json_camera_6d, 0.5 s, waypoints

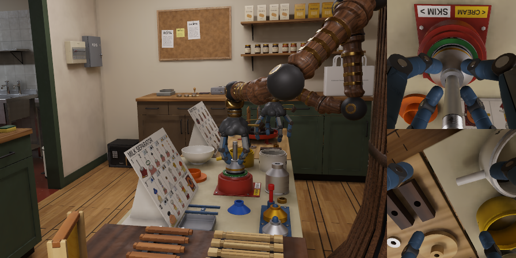R 420 33 1961, 4 98 19, -99 6 -14, 148, tips 0 -84 179, 84 0 179, 0 84 179, -83 0 179. L 173 124 1562, 3 98 19, 55 15 -82, 45, tips 0 33 179, 33 0 179, 0 -32 178, -33 0 179. Base. Camera 1337, -3 -98 -19
{"right": {"position": [0.420, 0.033, 1.961], "rotation": [0.146, 0.183, -0.972, -0.989, 0.062, -0.136], "gripper": 0.148, "thumb": [0.000, -0.084, 0.179], "index": [0.084, 0.000, 0.179], "middle": [0.000, 0.084, 0.179], "ring": [-0.083, 0.000, 0.179]}, "left": {"position": [0.173, 0.124, 1.562], "rotation": [0.832, -0.127, 0.539, 0.554, 0.147, -0.820], "gripper": 0.045, "thumb": [0.000, 0.033, 0.179], "index": [0.033, 0.000, 0.179], "middle": [0.000, -0.032, 0.178], "ring": [-0.033, 0.000, 0.179]}, "base": [0.000, 0.000, 0.000]}

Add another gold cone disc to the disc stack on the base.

{"right": {"position": [0.420, 0.034, 1.961], "rotation": [0.146, 0.182, -0.972, -0.989, 0.062, -0.137], "gripper": 0.149, "thumb": [0.000, -0.084, 0.179], "index": [0.084, 0.000, 0.179], "middle": [0.000, 0.084, 0.179], "ring": [-0.084, 0.000, 0.179]}, "left": {"position": [0.174, -0.006, 1.519], "rotation": [0.832, -0.127, 0.539, 0.554, 0.147, -0.820], "gripper": 0.045, "thumb": [0.000, 0.033, 0.179], "index": [0.032, 0.000, 0.178], "middle": [0.000, -0.032, 0.178], "ring": [-0.033, 0.000, 0.179]}, "base": [0.000, 0.000, 0.000]}
